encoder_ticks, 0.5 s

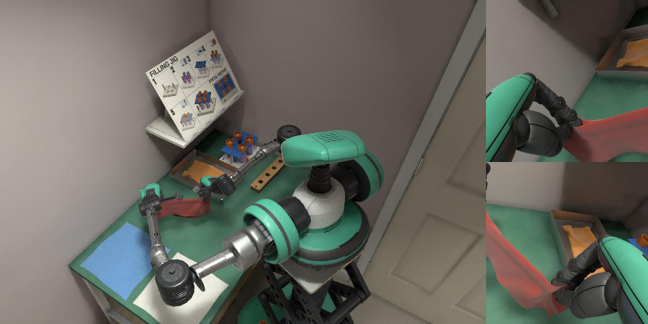R joints 96 -10 -93 91 46 -97 117, 431 203 158, 14 16 -98, 96 -26 10, 0, tips 14 39 124, 26 48 125, 5 50 126, -10 43 56, -22 42 51. L joints 20 91 -21 109 97 -27 -4, 529 353 156, 25 -19 -95, -91 30 -30, 0, tips 11 -47 120, 24 -46 124, 5 -60 123, -10 -43 56, -22 -42 51. Torso joints 240. Base. Camera -395 659 1273, 56 -44 -70, -61 -79 1
3143,1937,992,3080,2573,943,3380,0,14,39,124,26,48,125,5,50,126,-10,43,56,-22,42,51,2275,3086,1804,3292,3151,1740,2001,0,11,-47,120,24,-46,124,5,-60,123,-10,-43,56,-22,-42,51,240,0,0,2048

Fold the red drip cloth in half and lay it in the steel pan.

3142,1941,992,3083,2573,939,3384,0,18,69,110,19,34,118,4,36,117,-10,43,56,-22,42,51,2283,3054,1814,3281,3140,1719,1983,0,18,-63,112,18,-33,118,5,-53,120,-10,-43,56,-21,-41,51,240,0,0,2048
